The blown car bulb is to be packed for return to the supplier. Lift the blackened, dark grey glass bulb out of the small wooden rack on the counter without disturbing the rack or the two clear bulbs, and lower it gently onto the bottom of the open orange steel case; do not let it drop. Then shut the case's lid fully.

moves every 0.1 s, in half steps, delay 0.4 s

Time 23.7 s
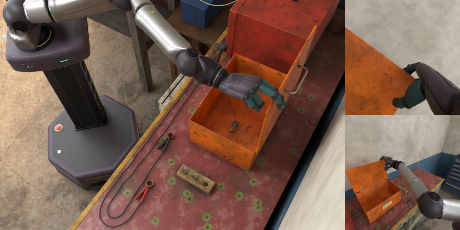C558 R551695375561568460557427463066t515509626i523591626m506589625r490540560l479540554e453680480

R414538555509500513500t500493499i500492499m500493500
R420546552i500496500m500495500r500500502
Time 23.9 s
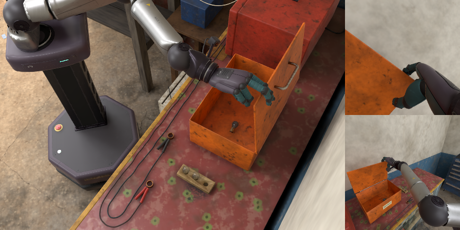C558 R546695378560570461559429462065t515509626i523590626m506589625r490541558l478540553e453679483

R441536537504500506500i500495500m500497500e479476541
R464522522t500509500i500499500m500498499r500500499l501500499e479438510
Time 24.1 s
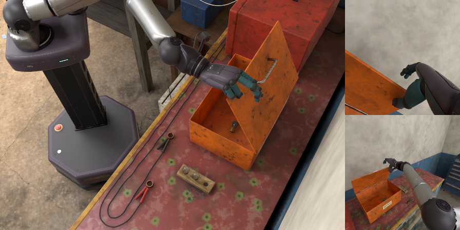C558 R539697383556574463562432460063t515508625i523587626m506586625r490540560l478540554e451676489

Rt501516500i500498499m500497499r500500497l501500498e479406485
Rt501518500i500498500m500496499l501500497e476390468
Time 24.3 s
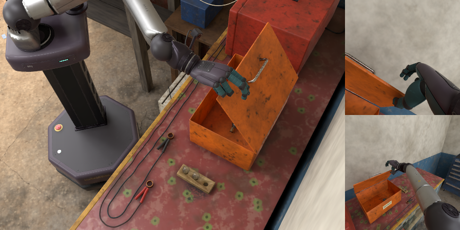C558 R531701388553577465565436458060t515504625i523580625m506579626r490541566l478539560e448673497

Rr500500497e473392460
R499498502t500512499i500495500m500495499r500500497l501500497e471396452
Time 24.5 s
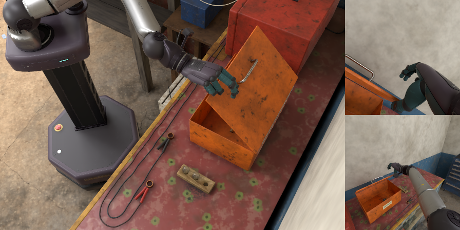C558 R527703391552578465565437458063t515500624i523579626m506578626r490540566l478539560e447673499

Rt500511498i500494499m500494499r500500497e470406449
Rt500511499i500494499m500494500r500500497l500500498e469414446
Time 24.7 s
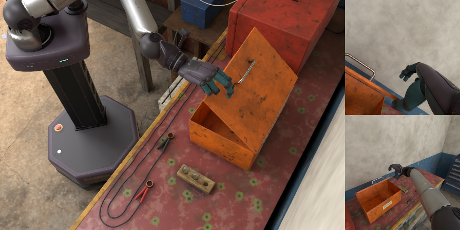C558 R525705392552578465566438458053t516508624i523577625m506576625r490540564l479539558e445663498

Rt499500501i500504501m500506502r500500505l500500504e470424444
Ri500506501r500501504e469430442
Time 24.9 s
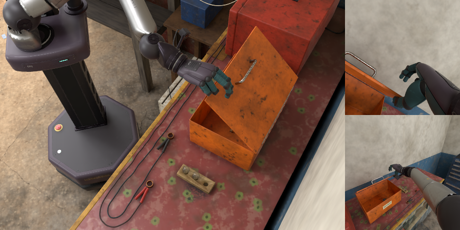C558 R525705392552578466566438458047t516513624i523576625m506574624r490540563l479539557e444658496

Rr500501504l500500504e470436440
Rm500502500r500500502e470442440
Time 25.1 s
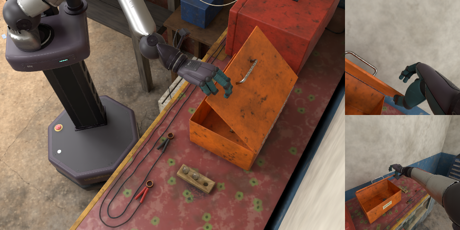C558 R525705392552578466566438458039t516517624i523572625m506570624r490540561l479539555e441651492

Re471448438
R490506506t500506499i500499500m500498499e473458451
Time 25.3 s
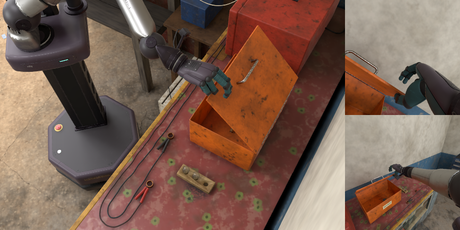C558 R525705392552578465566438458036t515519624i523571625m506570625r490540562l479539556e439644488

R470526520t501511498i500497499m500496499r500500499l500500499
R450552533t501513498i500495499m500495499r500500497l500500497
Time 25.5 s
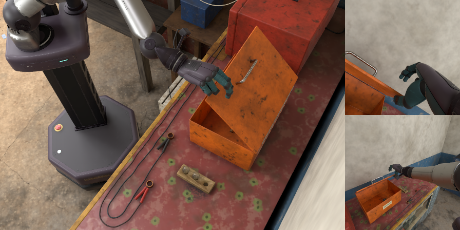C558 R525705392552578466566438458046t515514625i523576626m506576626r490541565l479539559e437639484

R440572539t501513498i500495499m500496499l501500497
R440584539t500507499i500498500m500499500r500500497l501500497
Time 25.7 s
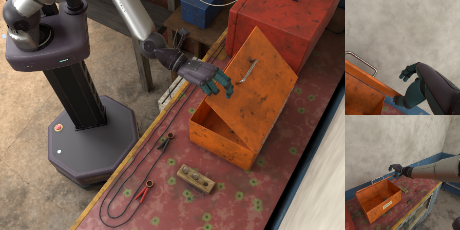C558 R525705392552578466566438458047t515514625i523576625m506576626r490540566l479539560e434635479

R450588533t500507499i500499500m500499500r500500497l501500498
R458590526i500499500m500499500l500500498
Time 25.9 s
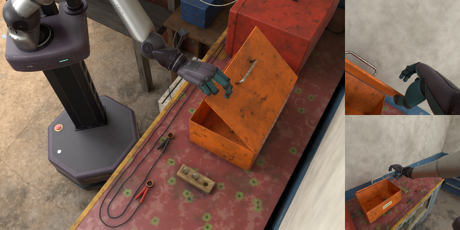C558 R523707393552578466566438458040t515519624i523574625m506573625r490540565l479539559e432632476

R467584521t500509499i500496500m500496500r499500497l500500498e535552515
R474576516502500501500i500496500m500496500l500500498e534552513
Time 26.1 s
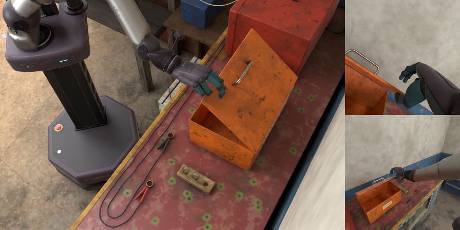C558 R518713396552578466566438458031t516524624i523571624m506571624r491540563l479539557e433634479

R480566512t500508499i500496500m500496500r500501497l500501498
R484558510t500494501i500502501m500502501r500500504l500499504
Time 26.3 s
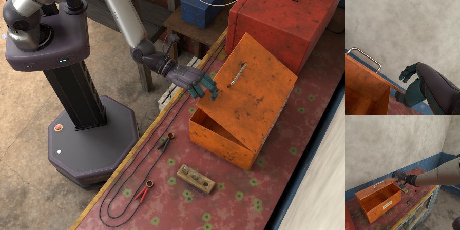C558 R515720399552578466566438458030t515525624i523571625m506571624r491540561l479539555e436637480

R487548507t500492501
R488540505t500493501
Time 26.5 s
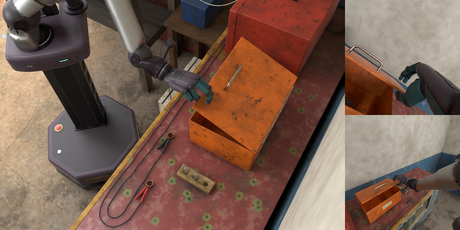C558 R513725400552578466566438458027t515527623i523569624m506569624r490540560l479539554e437639481

R491532504r500500502l500500502
R491526504t500502500r500500502
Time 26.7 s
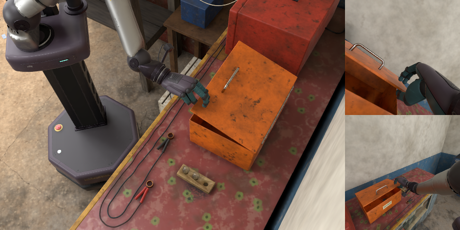C558 R511731401552579466566438457021t515530623i523567625m506566624r490540559l479540553e440643482

R491520504t500505499r500500502l500500502
R491516504t500507499
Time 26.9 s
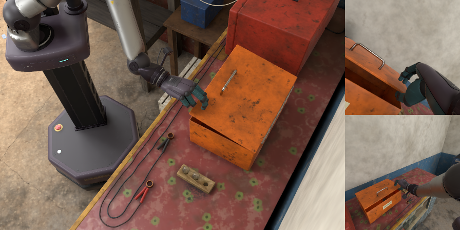C558 R510736402551579466566438457031t515523625i523569625m506568625r490540562l479539557e442646482

R490514506t500506499
R487510509
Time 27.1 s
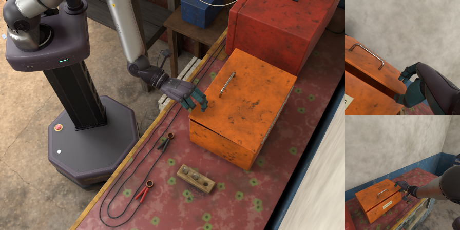C558 R510739402551579466566438457037t515517625i523569625m506569625r490540564l478539558e443649482

R477502515t500503500
R464488522
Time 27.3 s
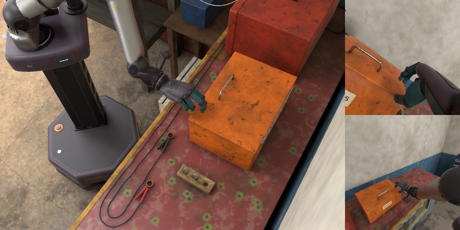C558 R509740402552579466566438457035t515520625i523569625m506569625r490540565l478539559e443649482

R451466531t500499500
R444440535e457442532
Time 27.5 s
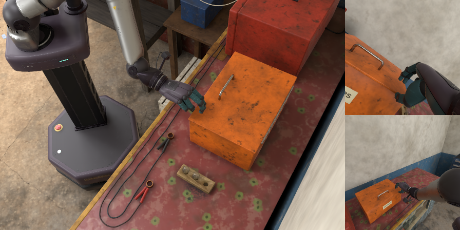C558 R508742403551579466566439457030t515524624i523569625m506569625r490540566l478539560e444650482

R446414536
R452402529
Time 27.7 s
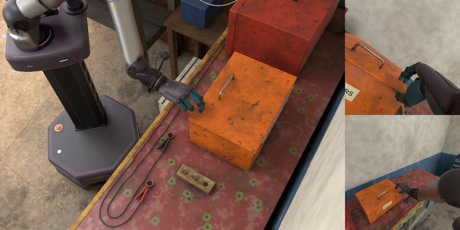C558 R507742403551579466566439457029t515525624i523569625m506569625r490540566l478539560e444650483

R462408521
R472428515e436428499
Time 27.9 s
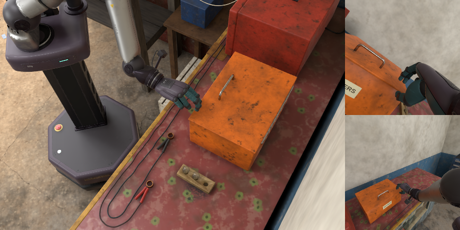C558 R503740406551579466566438457029t515525624i523569625m506569625r490540566l478539560e441646485

R485456508e458456495
hold
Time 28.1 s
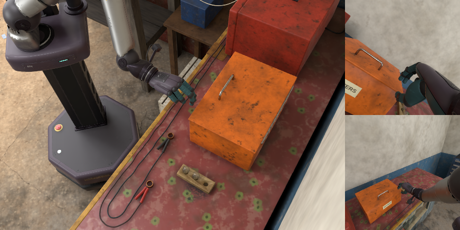C558 R499733409551579466566438457030t515524624i523569625m506569625r490540566l478539560e435638488

hold
hold
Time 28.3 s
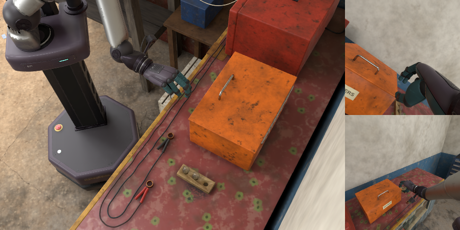C558 R496726411551579466566438457030t515524624i523569625m506569625r490540566l478539560e429632488

hold
hold
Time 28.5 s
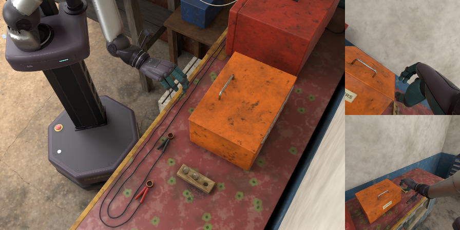C558 R495722411551579466566438457030t515524624i523569625m506569625r490540566l478539560e428630488

hold
R500498500
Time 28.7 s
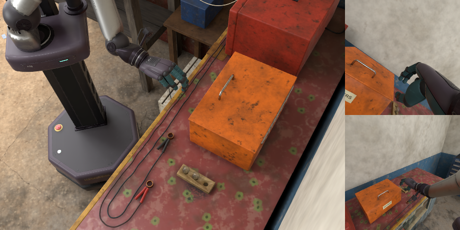C558 R495722411551579466566438457030t515524624i523569625m506569625r490540566l478539560e427629487

hold
hold
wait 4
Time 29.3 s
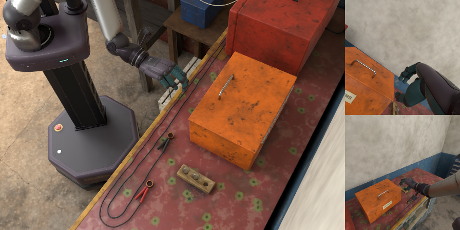C558 R495722411551579466566438457030t515524624i523569625m506569625r490540566l478539560e427629487

hold
hold
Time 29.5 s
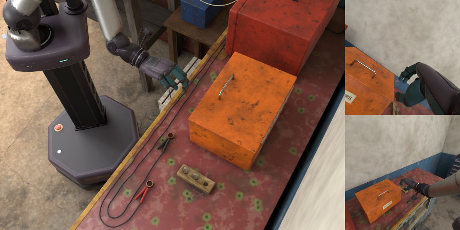C558 R495722411551579466566438457030t515524624i523569625m506569625r490540566l478539560e427629487

hold
hold
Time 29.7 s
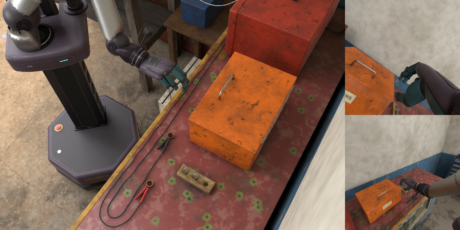C558 R495722411551579466566438457030t515524624i523569625m506569625r490540566l478539560e427629487

hold
hold
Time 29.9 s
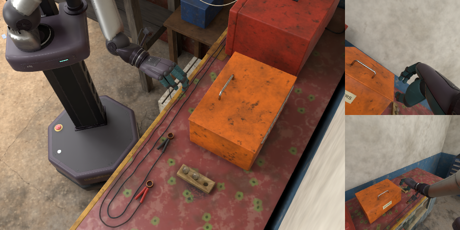C558 R495722411551579466566438457030t515524624i523569625m506569625r490540566l478539560e427629487

hold
hold
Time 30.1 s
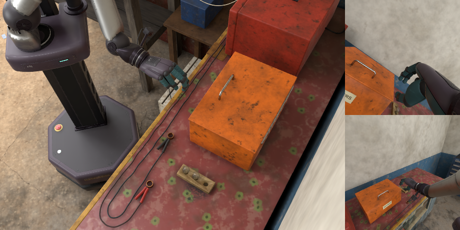C558 R495722411551579466566438457030t515524624i523569625m506569625r490540566l478539560e427629487

done
